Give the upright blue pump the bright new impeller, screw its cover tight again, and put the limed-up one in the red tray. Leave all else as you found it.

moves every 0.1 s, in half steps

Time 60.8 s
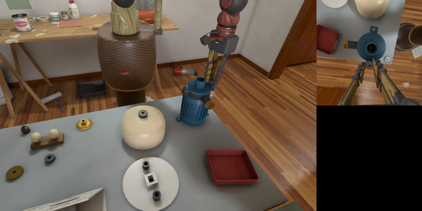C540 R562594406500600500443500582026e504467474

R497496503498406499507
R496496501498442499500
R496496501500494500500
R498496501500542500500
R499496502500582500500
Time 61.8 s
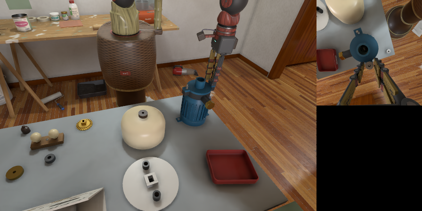C540 R561593406500600500506500600033e504466474

R498496501500618500500
R498494501500618500500
R498496501500616500500
R499496504500616500500
R497496503502618501500
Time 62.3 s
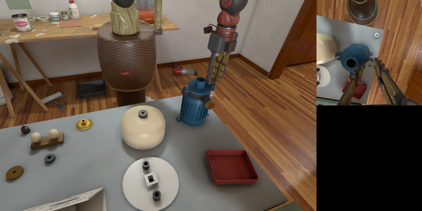C540 R561593406500600500584500554033e504466474

R498496501502618501500
R498496501500618500500
R498496501499618502500
R497496503499616502500
R498496501500616500500
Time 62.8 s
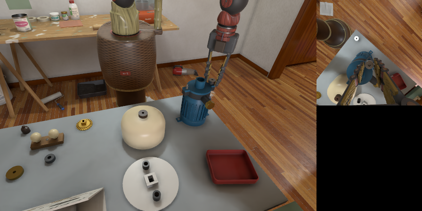C540 R561593406500600500584500445033e504466474

R499496502500618500500
R498496501500618500500
R497496503499618502500
R497496503499612502489
R499496504500588500500
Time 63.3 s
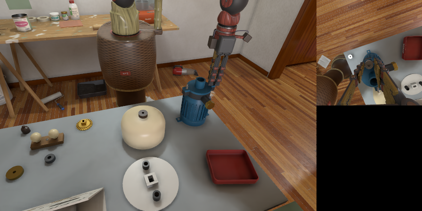C540 R561593406500600500495500400033e504466474

R499498502500554500500
R498496501500502500500
R498496501500454500500
R497496503499412498500
R498496501499388498500
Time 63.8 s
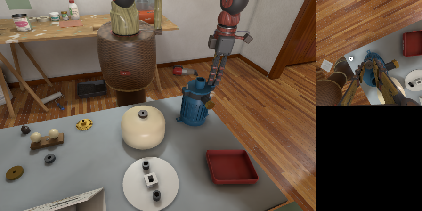C540 R561593406500600500505500400026e504466474

R498496501501378498500
R498496501500374500500
R498496501499374498500
R498496501499374498500
R498496501501374498500
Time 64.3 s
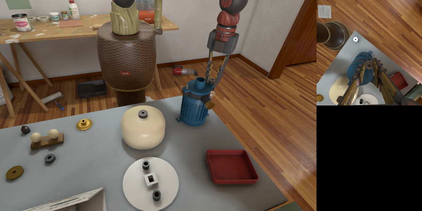C540 R561593406500600500591500459026e504466474

R498496501500374500500
R498496501498374499500
R498496501499374498500
R498496501501374498500
R498496501501374498500
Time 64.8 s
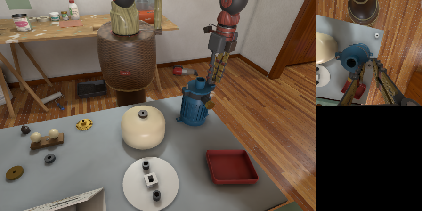C540 R561593406500600500577500564026e504466473

R498496501499374498500
R498496501499374498500
R498496501498374499500
R498496501500374500500
R498496501500374500500
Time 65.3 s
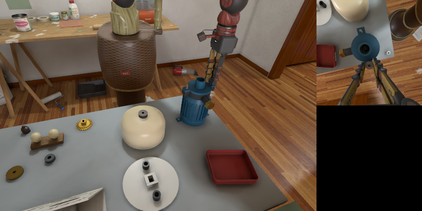C540 R561593406500600500476500597026e504466473

R498496501499378498510
R498496501499392498508
R498496501498412499500
R498496501500446500500
hold
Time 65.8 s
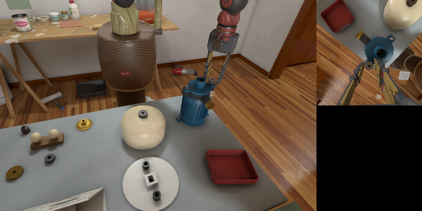C540 R561593406500600500412500548035e504466473

hold
hold
hold
hold
R498496501500548500500
R498496501500596500500
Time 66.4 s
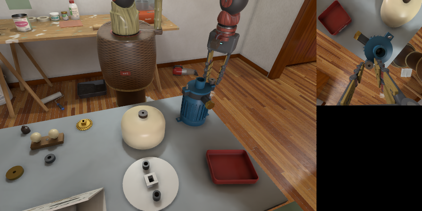C540 R561593406500600501422500563034e504466473

R498496501499620502500
R497496503499622502500
R499496504499624502500
R499496502500624500500
R498496501500624500500
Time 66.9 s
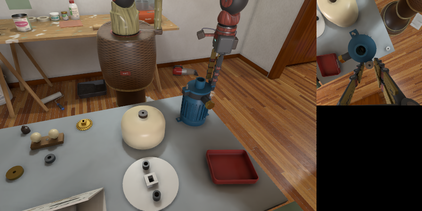C540 R562593406500600500509500600034e504466474

R498496501500624500500
R497496503499624502500
R497496503499624502500
R497496503500624500500
R499496502500624500500
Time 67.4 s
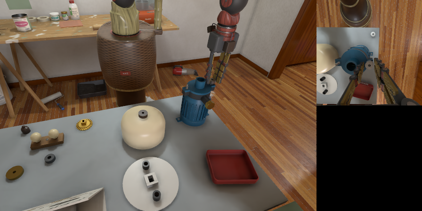C540 R561593406500600500593500537034e504466474

R498496501502624501500
R498496501502624501500
R498496501500624500500
R498496501499624502500
R497496503499624502500
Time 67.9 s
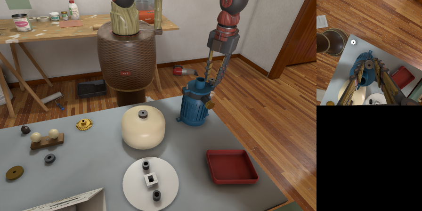C540 R561593406500600501567501426034e504466473

R499496502500624500500
R499496502500624500500
R498496501499620502489
R497496503499594502500
R497496503500558500500
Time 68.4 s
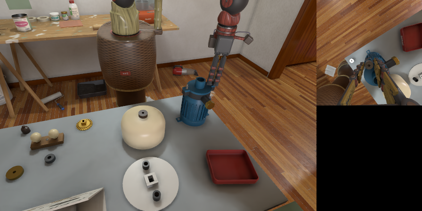C540 R561593406500600500482500402034e504466473

R497496503500504500500
R498496501498454499500
R498496499499412498500
R498496499499388498500
R498496499500376500496
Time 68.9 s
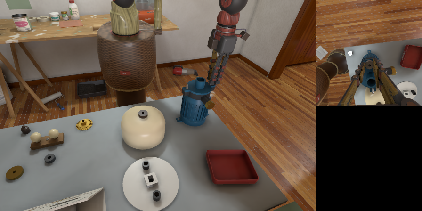C540 R561593406500600500535500406026e504465473

R498496499498372499500
R498496499499372498500
R500496500501374498500
R499496502501374498500
R499496502499372498500
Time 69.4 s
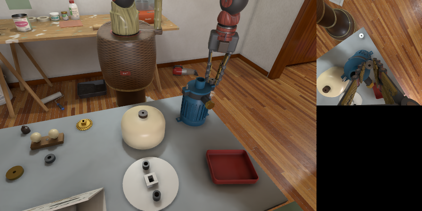C540 R561593406500600501598500480026e504466473

R499496502499372498500
R499496502499374498500
R499496502501374498500
R498496501501374498500
R497496503501374498500
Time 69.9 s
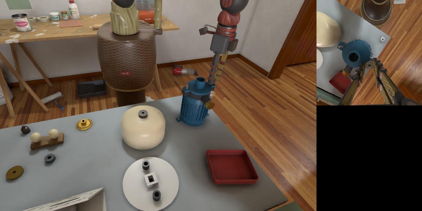C540 R561593406500600500551500586026e504466473

R497496503499376498500
R497496503499376498500
R498496501500374500500
R498494501500374500500
R497492503500376500500
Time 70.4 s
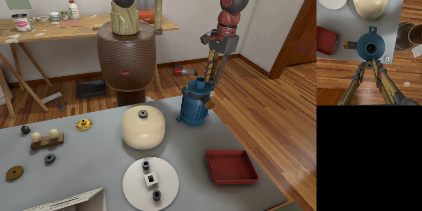C540 R562593406500600501445500584026e504466473

R497490503499390498500
R498490501499412498500
R498492501500448500500
Re500522500
R498496501500496500500
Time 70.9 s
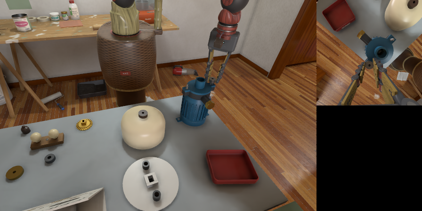C540 R562592406500600501411499545026e504466474

hold
hold
R498486501
R498474501
R498464501
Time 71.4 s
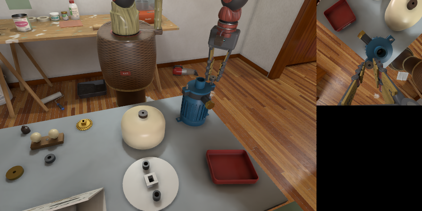C540 R561589406500600501410500545026e503465475

R494460505
R485460523500504500500
R472466546500506500500
R452486578500510500500
R439510599499514502500
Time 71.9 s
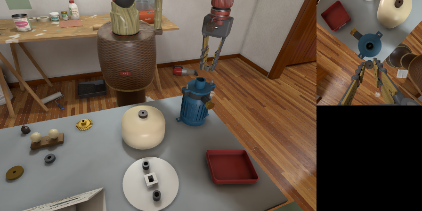C540 R555583417501600500413501550026e497458483

R439546599501520502500
R450576583502522501500
R465606554502524501500
R478620533502526501500
R485626521502524501500
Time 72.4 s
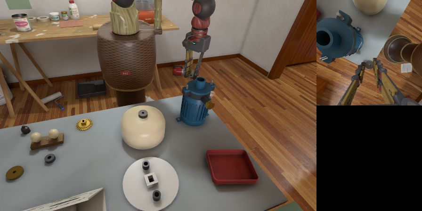C540 R545608433500600501425499566026e496460486

R486624519500522500500
R489612516498518499500
R493596510498514499500
R496572505
R497550503
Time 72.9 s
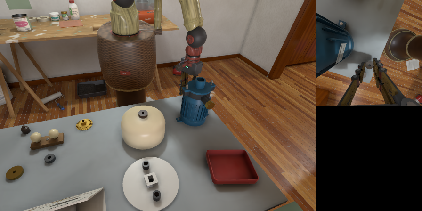C540 R544634435499600501434499575026e506475476

R500528500
R499518502499500498514
R497508503
R498500501498500499500
hold
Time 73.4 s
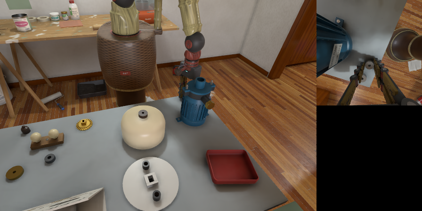C540 R544638435500600500434500575035e508478474

hold
hold
hold
hold
R497474503
R498446501498498499500
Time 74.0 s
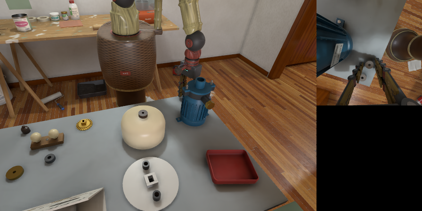C540 R544635435500600500434500575040e507477475

R498412499492486498500
R498394501484470497521
R499384498474454496500
R499384496467442499500
R500388494462434501500
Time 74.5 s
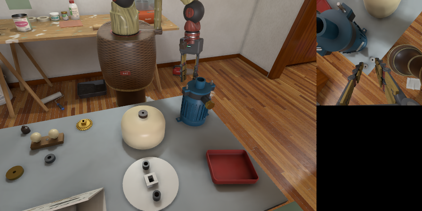C540 R544608434506598480412514545040e495459491

R501390490457432504500
R501392484453432509500
R502398473453436511500
R504422443456446516500
R507448414459456517500
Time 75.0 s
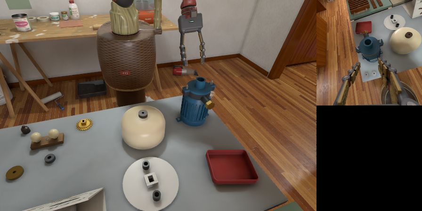C540 R545584425517585449402511486061e478452510

R507474406466470517500
R503488420476482512500
R500500450486492506500
R496506478493498502500
R495508494
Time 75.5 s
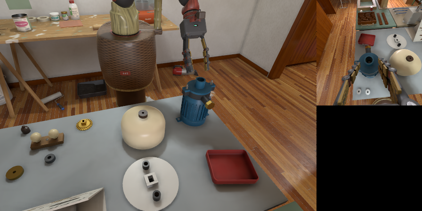C540 R546584411517578440404500473061e479458507

hold
hold
hold
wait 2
R500506494500500500493
R505518485
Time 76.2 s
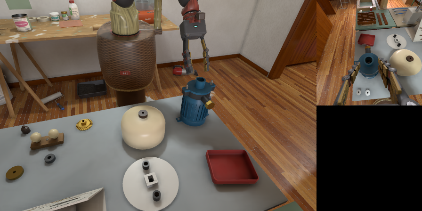C540 R546584410517578439404500473061e479460506

R507532475
R509534471
R504530478
R502516486
hold
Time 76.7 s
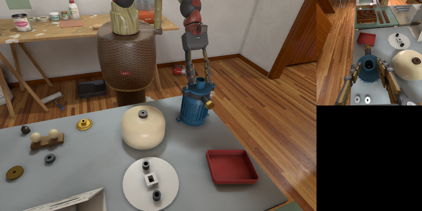C540 R548593404517578440404500473054e484466500

hold
R499496504498500499500
R499498502498500499476
hold
hold
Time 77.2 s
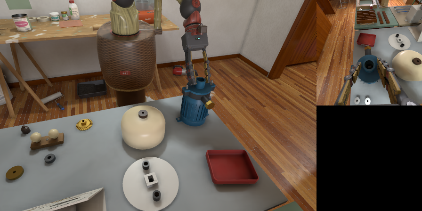C540 R548593404517577439404500473054e484467501

hold
hold
hold
hold
hold
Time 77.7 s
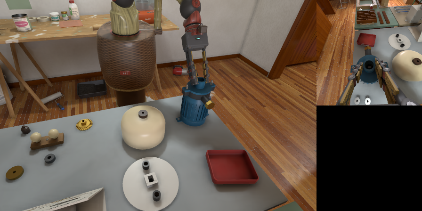C540 R548593403517577439404500473040e484467501

hold
hold
hold
hold
R497486503
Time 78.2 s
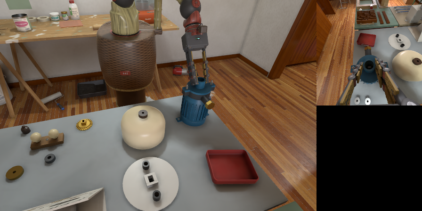C540 R548593403517577439404500473039e484467501

R497474503
R498458501
R494450505
R473448515500502500500
R445452530500506500500
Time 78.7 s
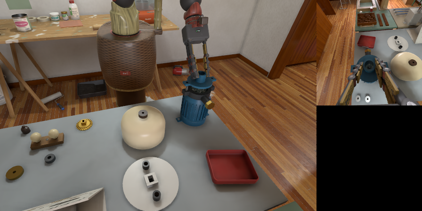C540 R546585404517577439404500474039e481460503

R412470549500510500500
R393496560500514500500
R388532561500516500500
R404560551500516500500
R433594534499512502500
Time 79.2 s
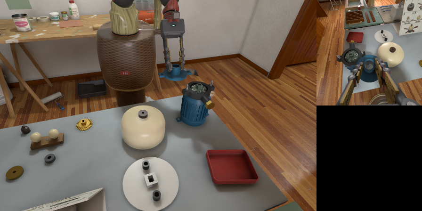C540 R524586416511577438401501483039e467461517

R465614519499508502500
R485628510500506500500
R494628507500504500500e546578449
R496616507500502500500e562556431
R498600506e565544428
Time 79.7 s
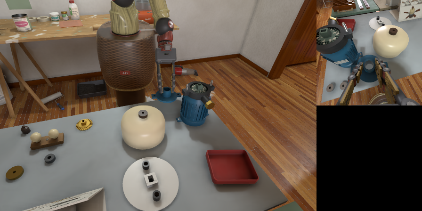C540 R517620420506577437401499490039e474480508

R498576506e550538444
R496550505e537528459
R497528503e526518470
R497518503500502500519e519512477
R499508502e513506485
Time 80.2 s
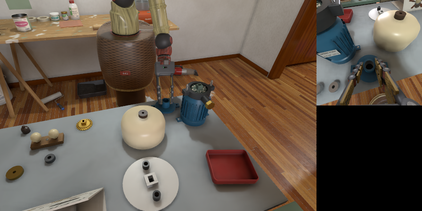C540 R517634420506578437401500490039e483487499

Re511502491
hold
Re506502493
hold
hold
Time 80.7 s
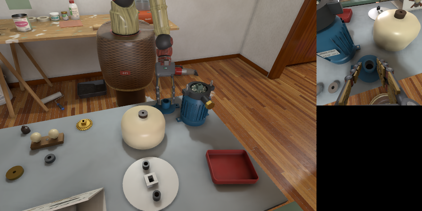C540 R518634420506577437400500490055e484487498

hold
hold
hold
R498488501
R498478501
R498458501
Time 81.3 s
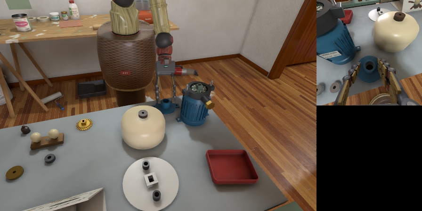C540 R517632420506577437400500490058e483485498

R497440503500500500480
R502406499500496500500
R505380497502494501500
R510364495504492499500
R517364492506492502500
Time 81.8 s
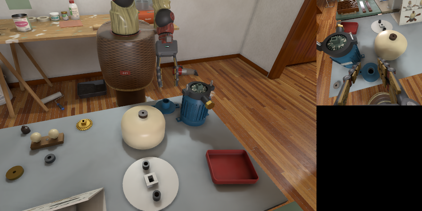C540 R519605419509578439401500486055e477466505

R530372484506488502500
R549386477506486502500
R576424462506482502500
R600464452506480502500
R602492453504482501500
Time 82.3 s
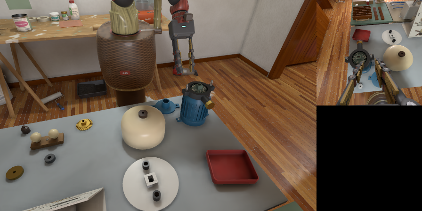C540 R537586410516582445404499472038e481447500

R585498460502486499500
R550502479
R523506492
R504506499
R500502500
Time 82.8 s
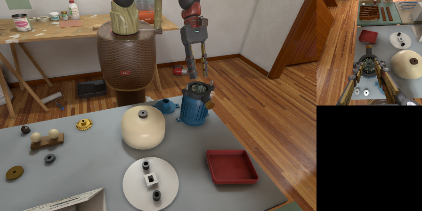C540 R547588406519582446406500467038e489449493

hold
hold
hold
hold
R502516494498500499495e519514478
